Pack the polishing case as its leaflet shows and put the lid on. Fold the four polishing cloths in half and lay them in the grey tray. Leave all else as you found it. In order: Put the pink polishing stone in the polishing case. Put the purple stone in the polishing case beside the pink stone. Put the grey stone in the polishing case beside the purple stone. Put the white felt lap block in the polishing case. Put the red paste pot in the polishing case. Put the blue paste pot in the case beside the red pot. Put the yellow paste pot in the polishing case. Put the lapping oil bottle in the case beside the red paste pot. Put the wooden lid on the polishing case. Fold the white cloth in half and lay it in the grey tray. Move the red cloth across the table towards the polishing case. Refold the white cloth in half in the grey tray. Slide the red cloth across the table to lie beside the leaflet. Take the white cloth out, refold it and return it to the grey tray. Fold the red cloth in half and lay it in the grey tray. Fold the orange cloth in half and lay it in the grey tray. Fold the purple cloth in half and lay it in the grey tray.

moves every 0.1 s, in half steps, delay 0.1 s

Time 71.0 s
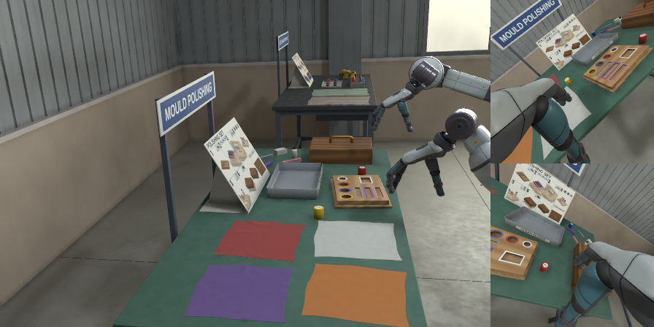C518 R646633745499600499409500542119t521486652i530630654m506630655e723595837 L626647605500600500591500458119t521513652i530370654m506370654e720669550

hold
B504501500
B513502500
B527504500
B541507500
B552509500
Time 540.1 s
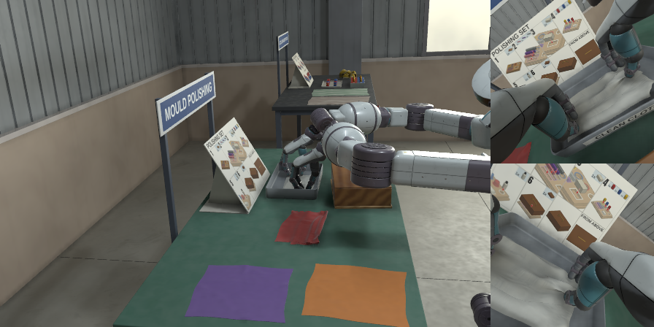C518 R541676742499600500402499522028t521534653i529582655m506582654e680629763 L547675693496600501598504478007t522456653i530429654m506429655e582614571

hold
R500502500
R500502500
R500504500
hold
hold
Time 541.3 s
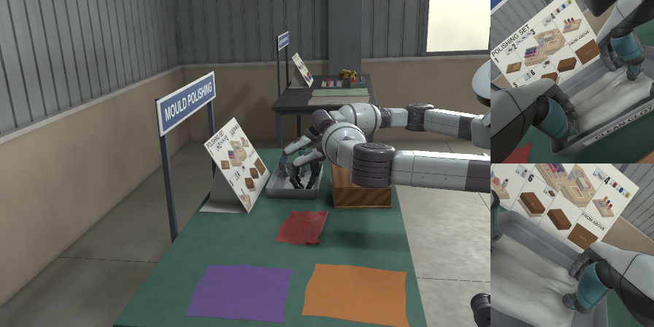C518 R541677742499600500402499522046t521524653i530592654m506590654e680629763 L547675693496600501598504478007t522456653i530429654m506429655e582614571

Rt501485500i499510501m500517500
R499504502t500495500i500508500m500515500
Rt500501500i500504499m500510499
R500502500t499504500i500501500
Rt499504500i500499500m500504500
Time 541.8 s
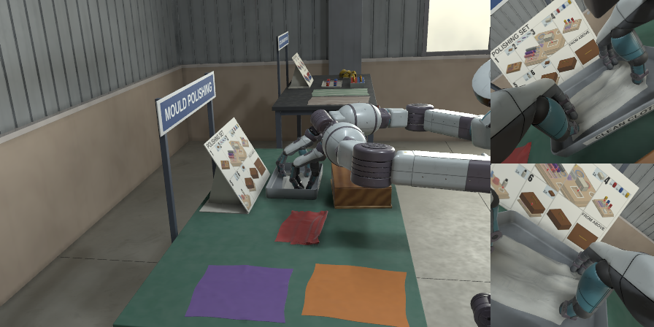C518 R541677742498600500402498522076t522511653i530604654m506610654e680629763 L547675693496600501598504478007t522456653i530429654m506429655e582614571

Rt500510500i500495500m500497501
Rt501517499i500490499m500492500
Rt501522498i500486499m500489500
Rt501514498m500491500
Rt500506499m500493500
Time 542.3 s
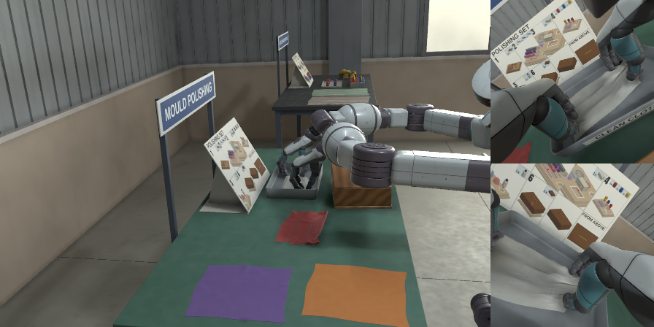C518 R541677742498600500402498522045t522531652i530592654m506602654e680629763 L547675693496600501598504478007t522456653i530429654m506429655e582614571

R500502500t500499500i500497500m500494500
Rt499497501i500499500
Rt499497501
Rt499497501
Rm500499501
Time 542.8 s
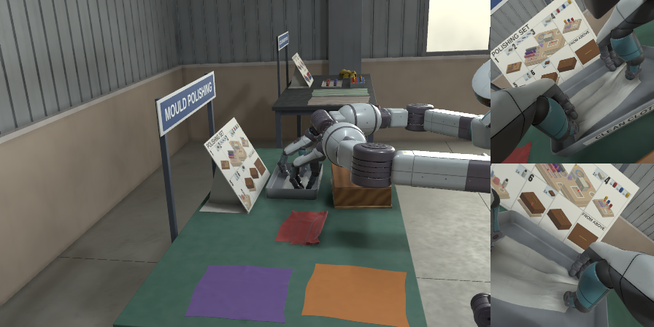C518 R541677742498600500402498522041t521530653i530588654m506595654e680629763 L547675693496600501598504478007t522456653i530429654m506429655e582614571

Ri500501501
Rt500498501
hold
Rm500499500
R500500500i500499500
R500496500
R500492500m500499500
R500482500
R500476500t500498500i500501500m500496500
R500472500t500494500i500505500m500499500
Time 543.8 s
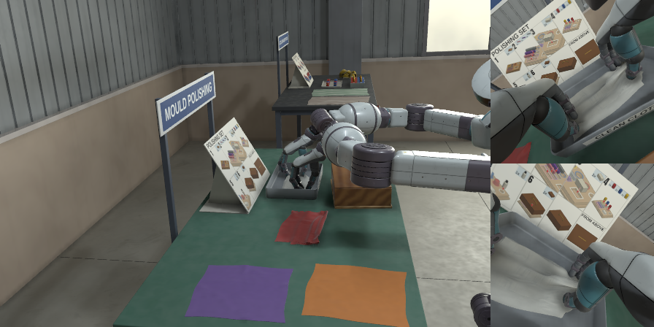C518 R541676742499600500402499522042t521529653i530588655m506594654e680629763 L547675693496600501598504478007t522456653i530429654m506429655e582614571

R500474503t500491500i500508500m500504500
R499478502t500489500i500510500m500509500
R499486502t500489500i500510500m500510500
hold
hold
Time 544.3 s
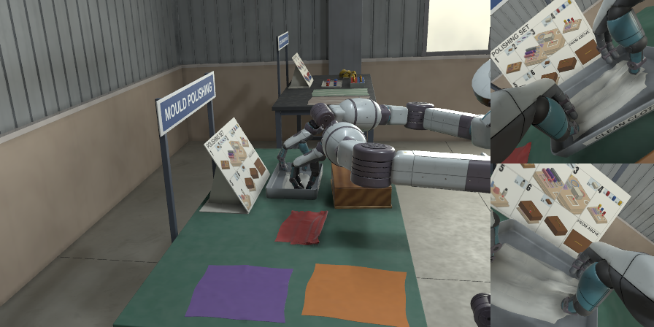C518 R541670742498600500402498522063t521517653i530599655m506600654e680628763 L547675693496600501598504478007t522456653i530429654m506429655e582614571

hold
hold
R506498502t500503500i500499500m500499500
R509494504t500506500i500496500m500496500
R514488508t500509500i500493500m500493500
R518484510t500511500i500490500m500490500
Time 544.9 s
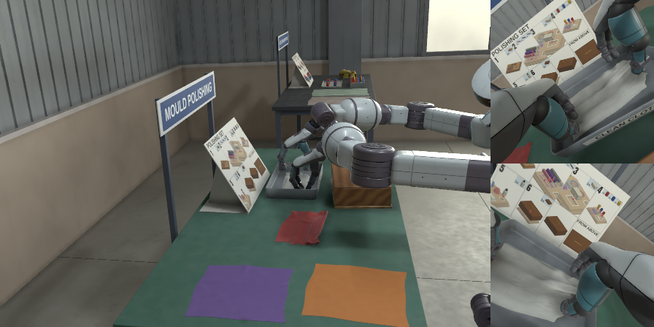C518 R542669743499600500402499522065t521516653i530601655m506602654e681627763 L547675693496600501598504478007t522456653i530429654m506429655e582614571

R522482510t500509500i500489500m500489500
R520482509t500504499i500497499m500499499
R517486507t500498500i500499500m500499500
R513490506t500501500i500498500m500498500
R507496505t500504499m500498500
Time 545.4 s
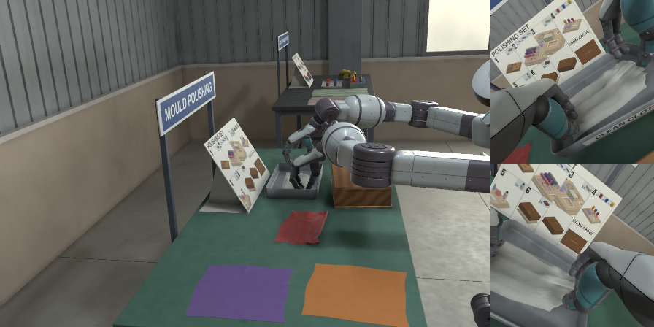C518 R547665745498600500402498522046t521526653i530591654m506592654e685626765 L547675693496600501598504478007t522456653i530429654m506429655e582614571

Rt501515497i500491498m500496499
R500500500t500501500i500499500m500498500
Rt500504500i500497500m500498500
Rt500494502i500504501m500500501
Rt500496501
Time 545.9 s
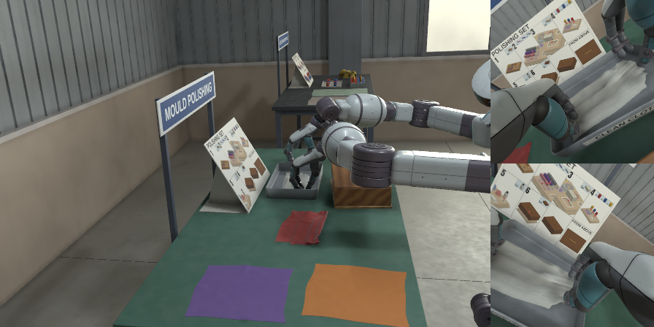C518 R548665745499600500402499522035t521532652i530586654m506588654e686626765 L547675693496600501598504478007t522456653i530429654m506429655e582614571

hold
hold
R500492497t500505500i500497500m500496500 L500492500t500497500i500503500m500504500
R500482493t500506500i500495500m500495500 L497480500t500495500i500504500m500505500
R500470486501500498500m500495500e494486498 L497466500500500497500i500505500m500506500
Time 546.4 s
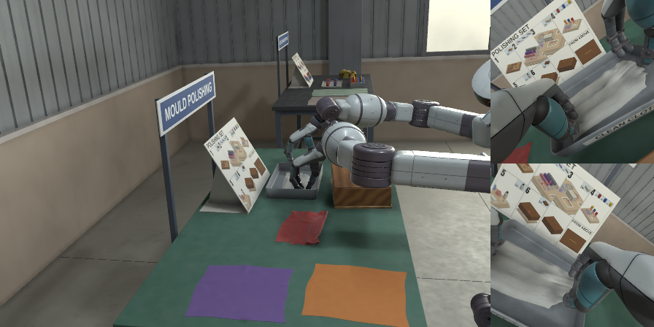C518 R548665745499600500402499522038t521529653i530588655m506587655e686626765 L547674693496600501598504478005t522455653i530429655m506429655e582614571

R500464478500500497500t500505500i500495500m500495500e488482496 L496458499t500496500i500505500
R495460465t500504500i500495500m500495500e480484493 L493446493501500496500t500499500i500501500m500501500
R493464451500500497500t500504500i500495500m500495500e474484492 L485440482499500494500t500491497i500506497m500503498
R487474432499500494500t500504500i500495500m500495500 L478440462499500494500t501483494i499511495m500506497
R482482417499500494500t500504500i500495500m500495500 L472452442497500493500t502482493i499512495m501506497
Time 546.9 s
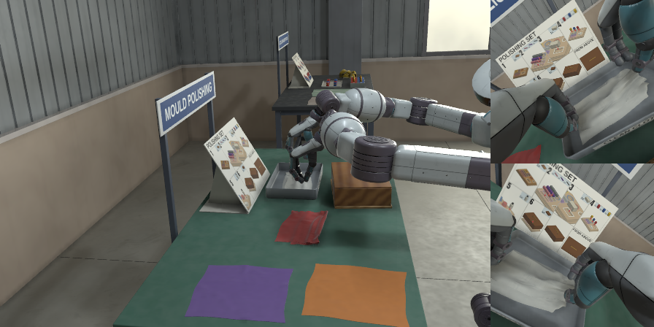C518 R547656739500600500402500522021t522537653i530579655m506579655e683622764 L545663692499600500598501478000t522450653i530434654m506435654e582608570

R478488409499500494500t500505500i500495500m500495500 L466464423499500494500t501491497i500507498m500502499e493482434
R478492406499500494500t500505500i500495500m500495500 L463476413499500494500t501499500i501502500m500499501e493486422
R478496406499500494500t500505500i500495500m500495500 L463482410499500494500t500501500i501501500e495494421
R479500407499500494500t500505500i500495500m500494500 L464486412497500493500e497500420
R478502409499498494500t500505500i500495500m500494500 L464490412499500494500e499502421
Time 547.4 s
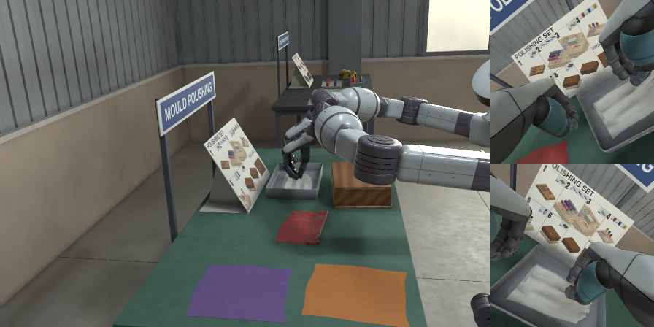C518 R543653716505600499403505522006t522544653i530572655m506571655e669621759 L538654673503600499598496478000t521449653i530434655m506437654e581605553

R479506407t499505500i500494500 L468496409499502494500e501504422
R480510406500498497500t500501499i500498499m500499499 L469504408499502494500e504506417
R482512407500500497500t500507498i500495498m500497499 L472508407499504494500i499502499e507508417
R482516407500500497500t501515495i500490496m500494498 L475514407498504496500t501497500e510512416
R482516407500498497500t502523492i499485495m500492497 L475516407498506496500e512514416
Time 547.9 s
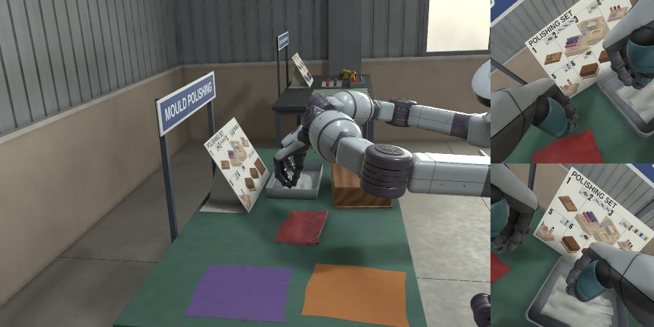C518 R538655693508600498403508521000t522550653i530566654m506565654e655620751 L530654651508600498597492477000t521450653i530435654m506437654e581606533

R482516407500498497500t502515495i499489496m500496498 L477518408e513518422
R484518408500498497500t501507498i499494498m500500499 L475520407500504497500e516518421
R482516407500498497500t501499500i500499500m500502501 L477516408500504497500i500503499e518516425
R482518407 L475516407498506496500e520510429
R482516407500500497500i501498499 L477518408e523514428
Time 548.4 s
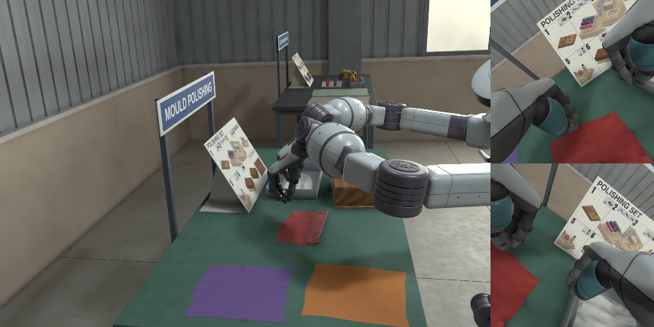C518 R534659670511599498403511520000t521552653i530566655m506563654e642621740 L524658627510599497596490473000t521449653i530434654m506437654e585610513

R483518410500500497500 L475520410500504497500e523514436
R485524416500498497500t500502499i500498499 L478526416501504496500e522518440
R487534428 L482534429500504497500
R492548448 L488548448500502497500
R492546465498500499500e483518479 L491548467498502499500
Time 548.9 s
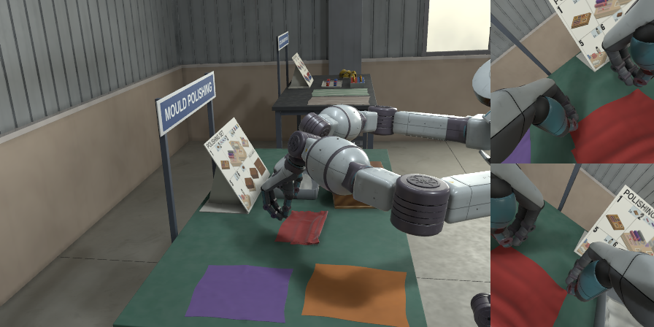C518 R530665648513599498403513519000t521551653i530565655m505563654e629622727 L519664606513599496594487469000t521449653i530434654m506437654e590614498

R497546483t501503499e494518491 L495546482
R500538493e498518496 L499538492
R500528500e502514501 L500528497
R500520500 L500520500
hold
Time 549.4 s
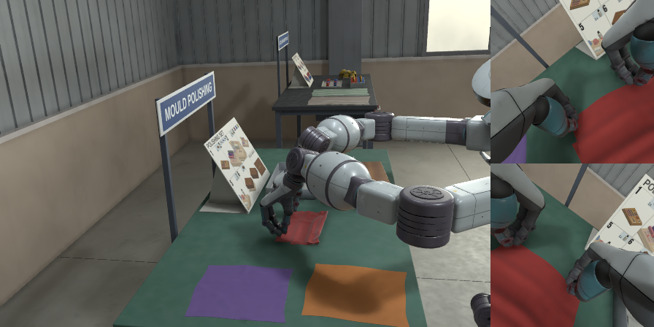C518 R529675643514599497403514519000t521551652i530565655m505563654e627627724 L518675601513599495594486468000t521449653i530434654m506437654e592619494

hold
L500500500
hold
Lt500498499
R507504500 L507504500
R517510500 L519510501i500502500
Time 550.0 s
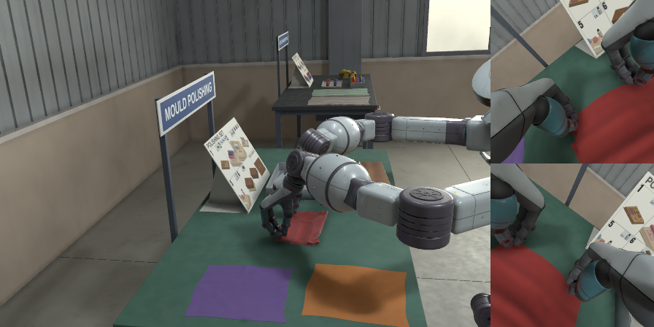C518 R529676643514599497403514519000t521551652i530565655m505563654e627627725 L518676601513599495594486468000t521449653i530434654m506437654e592619494

R520512499 L522512500
R513508499
Rt501506498i500495498m501497499 L503502500
Rt502515495i499490496m501495497 Lt501498499
R500500500t503523491i499484493m501492496
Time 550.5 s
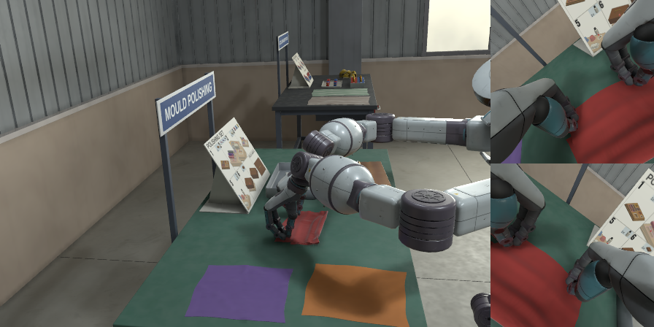C518 R532678643514599497403514519000t521551652i530565654m506562654e628629726 L521677601513599495594486468000t521449653i530434655m506437654e592620493

Rt503522492 Li500502499
Rm500494497 Lt501497500i500503499
Rm500494497
L500502500
R500504500i497485494 L500504500
Rt502514494i498489496m501497498 Lm500499500
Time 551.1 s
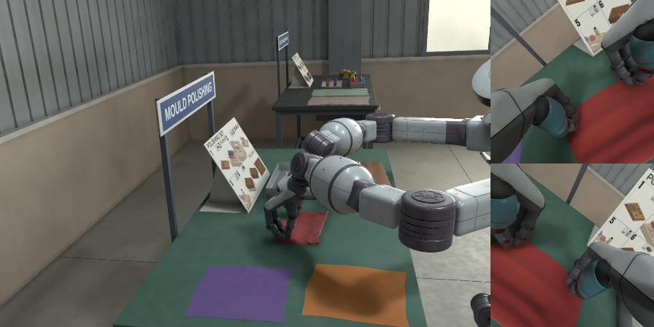C518 R532678643514599497403514519000t521554652i532564654m506562654e628629726 L521677601513599495594486468000t521449653i530435655m506437654e592620493

R500506500t503515494i498488495m501495498 L500504500
Rt504520492i498485494m501494497 L500504500t500498499i500502499
L500506500
R494504501 L496506499t501494498i499505498m500503499
R486506500500498500500 L488508499t502486495i499511496m500506498
